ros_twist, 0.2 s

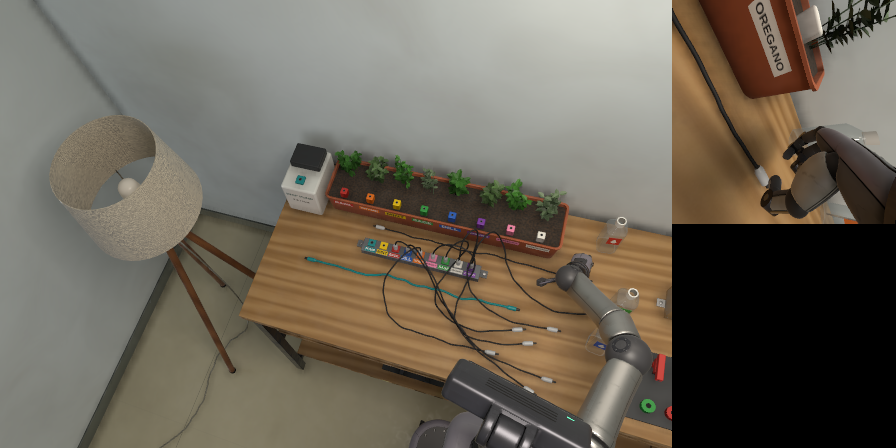R 649 -178 840, -1 -36 -93, 100 -2 0, 15, tips 14 20 91, 14 59 92, 6 36 62, -8 34 56. Base. Camera -76 79 2460, 38 27 -89, 32 -94 -15

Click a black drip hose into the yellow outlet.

twist: {linear: {x: 0.000, y: -0.045, z: -0.081}, angular: {x: 0.00, y: 0.00, z: -0.04}}
gripper: {position: 0.007}
thumb: {thumb_x: 0.006, thumb_y: 0.043, thumb_z: -0.013}
index: {index_x: 0.013, index_y: -0.040, index_z: -0.014}
middle: {middle_x: 0.000, middle_y: 0.000, middle_z: -0.006}
ring: {ring_x: 0.000, ring_y: -0.003, ring_z: -0.007}
cmd_vel: {linear: {x: 0.000, y: 0.000}, angular: {z: 0.00}}
